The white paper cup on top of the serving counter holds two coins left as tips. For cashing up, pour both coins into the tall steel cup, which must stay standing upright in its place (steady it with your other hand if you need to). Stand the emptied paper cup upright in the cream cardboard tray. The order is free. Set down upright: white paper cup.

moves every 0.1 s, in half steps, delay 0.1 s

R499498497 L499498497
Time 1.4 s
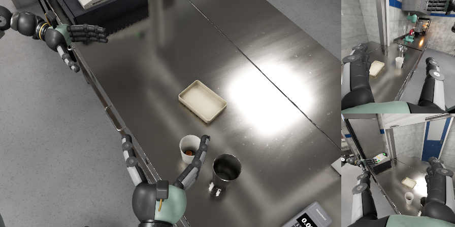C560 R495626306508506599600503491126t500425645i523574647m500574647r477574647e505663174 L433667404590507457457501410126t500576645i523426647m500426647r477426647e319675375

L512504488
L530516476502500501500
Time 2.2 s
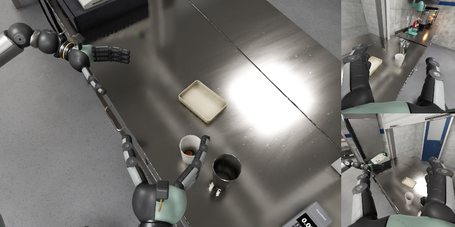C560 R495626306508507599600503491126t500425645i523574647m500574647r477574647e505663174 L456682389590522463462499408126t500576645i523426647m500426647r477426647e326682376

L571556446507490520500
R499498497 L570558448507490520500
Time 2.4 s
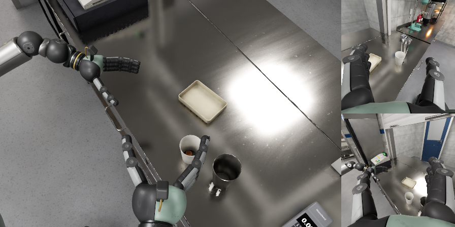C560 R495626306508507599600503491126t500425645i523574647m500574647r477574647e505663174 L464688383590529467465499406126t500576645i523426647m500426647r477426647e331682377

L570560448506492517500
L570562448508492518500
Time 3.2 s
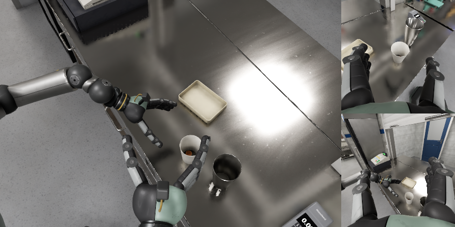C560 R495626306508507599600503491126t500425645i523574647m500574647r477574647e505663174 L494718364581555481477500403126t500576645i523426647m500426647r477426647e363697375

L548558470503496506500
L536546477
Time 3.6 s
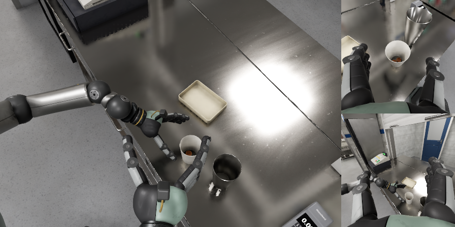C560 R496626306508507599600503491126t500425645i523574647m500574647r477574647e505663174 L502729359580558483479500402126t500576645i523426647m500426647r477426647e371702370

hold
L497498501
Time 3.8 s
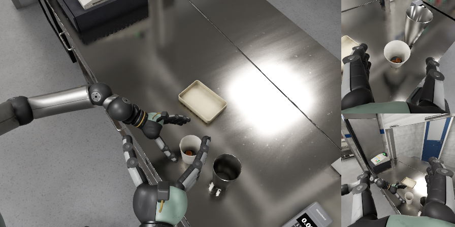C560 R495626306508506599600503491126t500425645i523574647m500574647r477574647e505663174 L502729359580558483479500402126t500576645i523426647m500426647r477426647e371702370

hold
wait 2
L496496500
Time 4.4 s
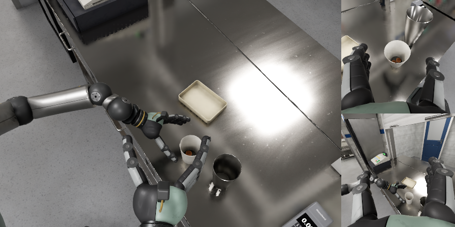C560 R495626306508506599600503491126t500425645i523574647m500574647r477574647e505663174 L502729359580558483479500402126t500576645i523426647m500426647r477426647e371702370

L500502500
L510520499t500496500i500504500m500504500r500504500
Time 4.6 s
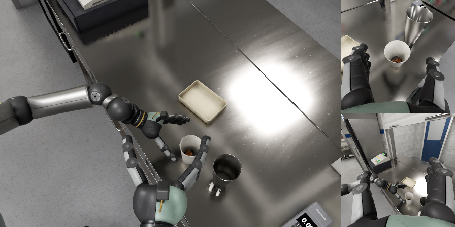C560 R495626306508506599600503491126t500425645i523574647m500574647r477574647e505663174 L502729359580558483479500402126t500576645i523426647m500426647r477426647e371702370

L523540497t500493500i500508500m500508500r500508500
L529552494t500490500i500510500m500510500r500510500
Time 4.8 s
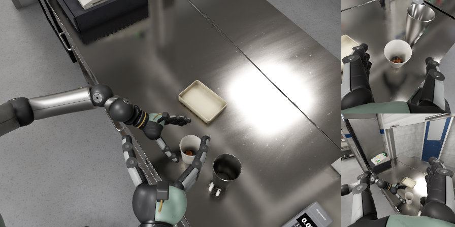C560 R495626306508507599600503491126t500425645i523574647m500574647r477574647e505663174 L505734359580558483479500402124t500572645i523430647m500430647r477430647e373704369

L529552494t500489500i500510500m500510500r500510500
L525546494t500490500i500510500m500510500r500510500
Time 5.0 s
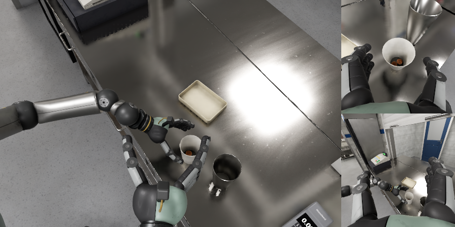C560 R496626306508507599600503491126t500425645i523574647m500574647r477574647e505663174 L509740358580558483479500402112t500566645i523437647m500437647r477437647e376706366

L517540494t500492500i500511500m500511500r500511500
L512530495t500494500i500511500m500511500r500511500
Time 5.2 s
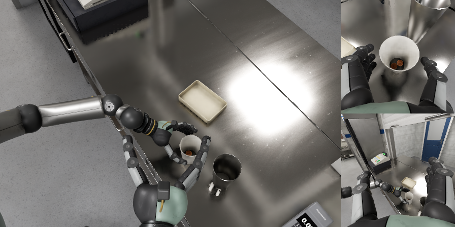C560 R496626306508507599600503491126t500425645i523574647m500574647r477574647e505663174 L511744358580558483479500402100t500561646i523443647m500443647r477443647e378707364

L507520495t500494500i500511500m500511500r500511500
L504510498t500494500i500511500m500511500r500511500
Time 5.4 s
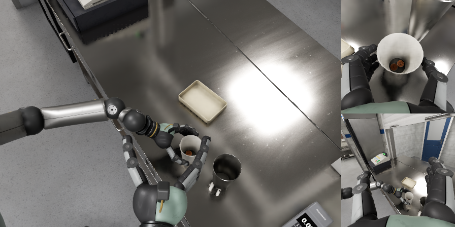C560 R495626306508506599600503491126t500425645i523574647m500574647r477574647e505663174 L512747357580558483479500402091t500558646i523449647m500449647r477449647e379708363

Lt500493499i500511500m500511500r500511500
Lt500492499i500511500m500511500r500511500
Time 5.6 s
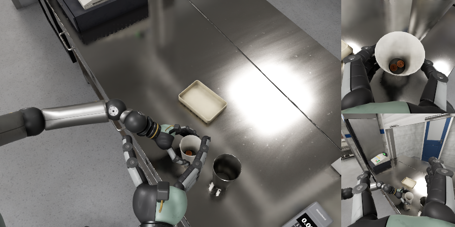C560 R495626306508506599600503491126t500425645i523574647m500574647r477574647e505663174 L513748357580558483479500402081t500555646i523456647m500456647r477456647e379708363

Lt500491500i500512500m500512500r500512500
Lt500490500i500511500m500511500r500511500
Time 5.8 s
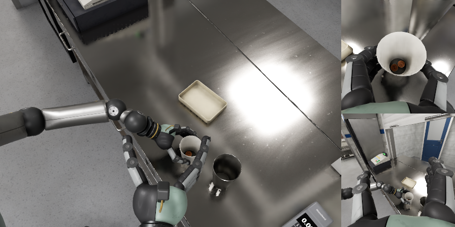C560 R495626306508506599600503491126t500425645i523574647m500574647r477574647e505663174 L513747357580558483479500402072t500551645i523462647m500461647r477462647e379708363

Lt500502500i500505500m500499500r500505500
Lt500499500i500501500m500501500r500501500
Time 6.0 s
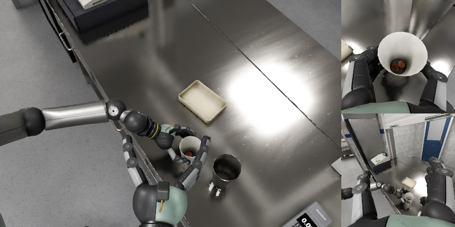C560 R495626306508506599600503491126t500425645i523574647m500574647r477574647e505663174 L513747357580558483479500402072t500552645i523465647m500462647r477467647e379708363

Lt500495500i500502499m500502499
L498496499t500492500m500503499r500501499
L498482499i500503499m500504499r500502499
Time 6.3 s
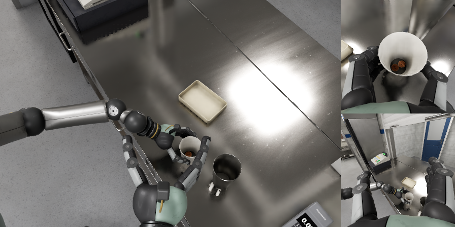C560 R496626306508506599600503491126t500425645i523574647m500574647r477574647e505663174 L513747357580558483479500402070t500550645i523464647m500462647r477466647e379708363

L500462500e506486513
L503442499i500504500e511482518
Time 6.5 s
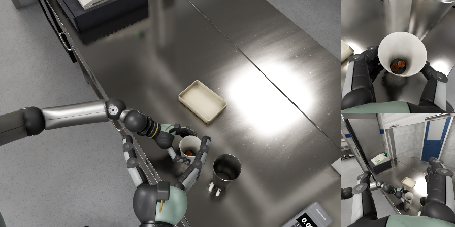C560 R496626306508506599600503491126t500425645i523574647m500574647r477574647e505663174 L513744357580557483479500402069t500549645i523464646m500463646r477467646e379707364

L508430498501500498500r500502500e517482515
L521416496510500494500e523482511
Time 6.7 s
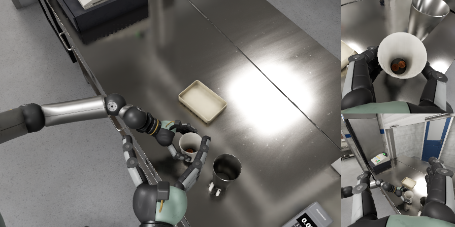C560 R495626306508506599600503491126t500425645i523574647m500574647r477574647e505663174 L514736357580557483479500402067t500548645i523465647m500463646r477467646e380705366

L531410495522502490500e530478513
L535424492534508485500
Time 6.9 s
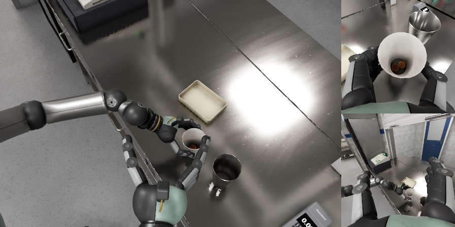C560 R495626306508506599600503491126t500425645i523574647m500574647r477574647e505663174 L517726357582555487479509403067t500548645i523465647m500463646r477467646e383702367

L537438492542512483500
L542452492545514482500
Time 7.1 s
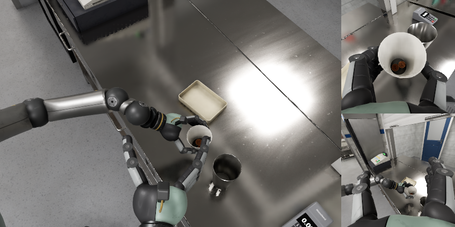C560 R496626306508506599600503491126t500425645i523574647m500574647r477574647e505663174 L522720356585552492476526406067t500548645i523465647m500464646r477467646e386701368

L545460494548514482500
L545470494549510484500
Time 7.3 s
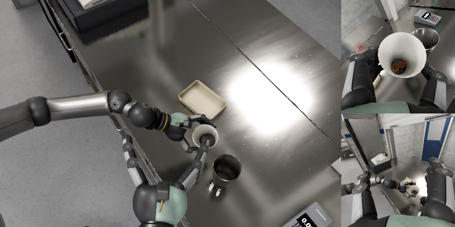C560 R496626306508506599600503491126t500425645i523574647m500574647r477574647e505663174 L527715356588547496473544414066t500548645i523466647m500464646r477467646e389699368

L547474490549508487500i500503500m500504500r500503500
L549482491551508488500
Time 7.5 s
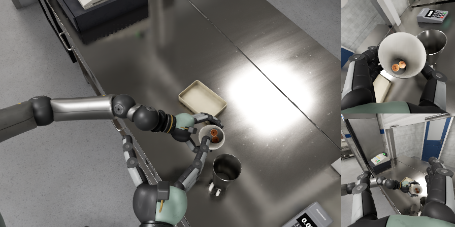C560 R495626306508506599600503491126t500425645i523574647m500574647r477574647e505663174 L533712355590543502473561425066t500547645i523466647m500464646r477468646e393698368

L548486493548508489500
L546490492544508491500e542480495
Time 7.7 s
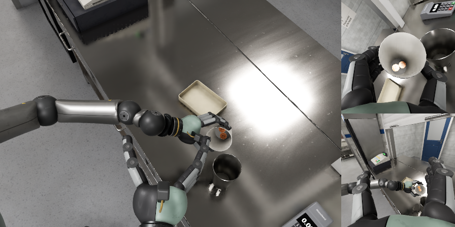C560 R496626305508506599600503491126t500425645i523574647m500574647r477574647e505663174 L539711354592539507473574439065t500548645i523466647m500465647r477468647e397697367

L543496493541506494500e542480492
L541500494531502495500e543484486
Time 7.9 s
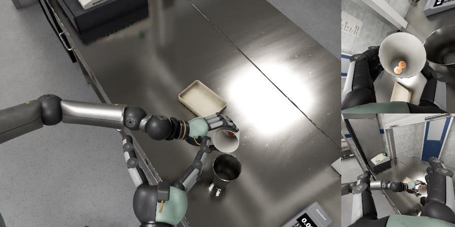C560 R496626305508506599600503491126t500425645i523574647m500574647r477574647e505663174 L544711353593535510474584452065t500547645i523466647m500465647r477469647e401694366

L538502494518500497500
L523500497508502498500
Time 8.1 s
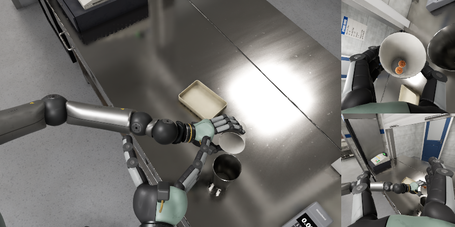C560 R496626306508506599600503491126t500425645i523574647m500574647r477574647e505663174 L549711353593533513475587458065t500547645i523467647m500465647r477469647e406693365

hold
L496498500501500498500t500495500i500503499
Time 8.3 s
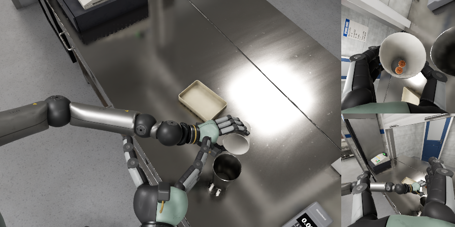C560 R496626305508506599600503491126t500425645i523574647m500574647r477574647e505663174 L550711353594533512475588460065t500547645i523467647m500465647r477469647e406693364

hold
hold
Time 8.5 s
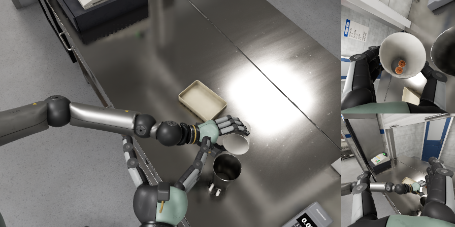C560 R495626305508506599600503491126t500425645i523574647m500574647r477574647e505663174 L550711353594532513475588460064t500547645i523467647m500465647r477469647e406693364

L498496496512502500500
L496494491522506499500
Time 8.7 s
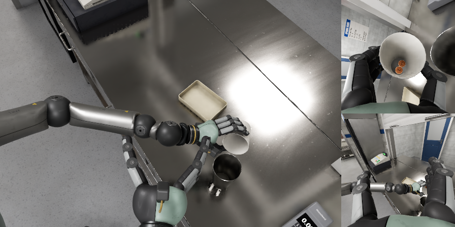C560 R496626305508506599600503491126t500425645i523574647m500574647r477574647e505663174 L550711352594532513475589463064t500547645i523467646m500465647r477469647e406692364

L495494488530508497500
L496494486534510497500
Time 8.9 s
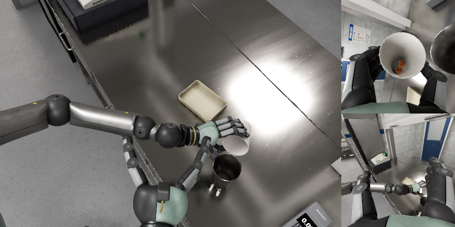C560 R496626305508506599600503491126t500425645i523574647m500574647r477574647e505663174 L550711351595530514475593474064t500547645i523467646m500465647r477469647e406692365

L497492485534510497500
L497494485534508497500
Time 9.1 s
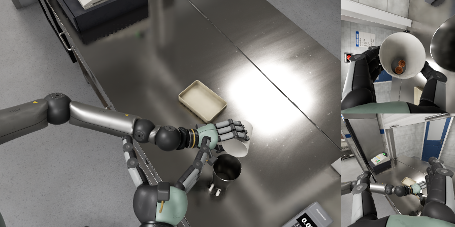C560 R496626305508506599600503491126t500425645i523574647m500574647r477574647e505663174 L550710349595527514475596488064t500547645i523467646m500465647r477469647e407690366

L495498485535508495500
L493496484535508495500
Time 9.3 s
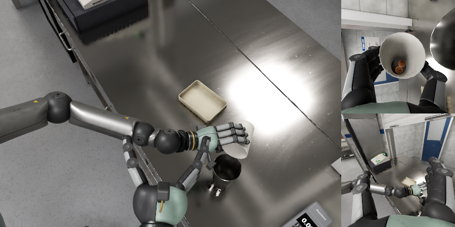C560 R496626305508506599600503491126t500425645i523574647m500574647r477574647e505663174 L550710347596523514476597502064t500547645i523467646m500465647r477469647e407690366

L491496483534508497500
L491498483535508495500e509484505
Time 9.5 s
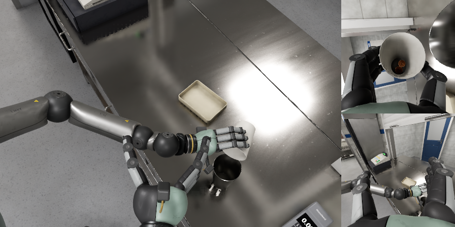C560 R496626305508506599600503491126t500425645i523574647m500574647r477574647e505663174 L549710346597521514477596515063t500547645i523467646m500465647r477469647e408689367

L492496486535506495500
L492492486537506496500
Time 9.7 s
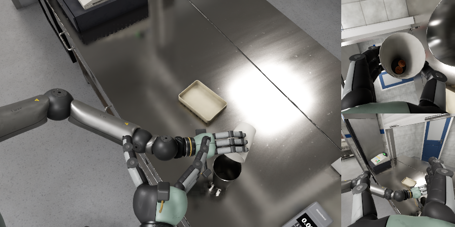C560 R496626305508506599600503491126t500425645i523574647m500574647r477574647e505663174 L548709344598517514480594529063t500546645i523467646m500465647r477469647e408687367

L492494482537506496500
L491494483534504497500
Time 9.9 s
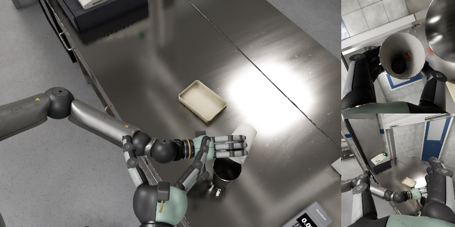C560 R496626305508506599600503491126t500425645i523574647m500574647r477574647e505663174 L548709342598514514482589542063t500546645i523467646m500465647r477469647e409686368

L491496483534504497500
L490494485535504495500
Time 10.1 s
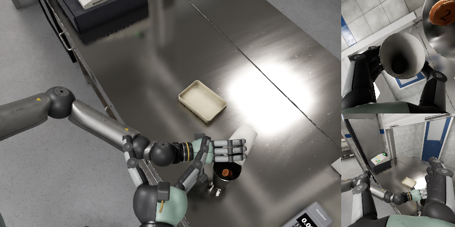C560 R496626305508506599600503491126t500425645i523574647m500574647r477574647e505663174 L547708340598511514483583554063t500546645i523467646m500465647r477469647e410685367

L490496485537504496500
L488498484537502496500
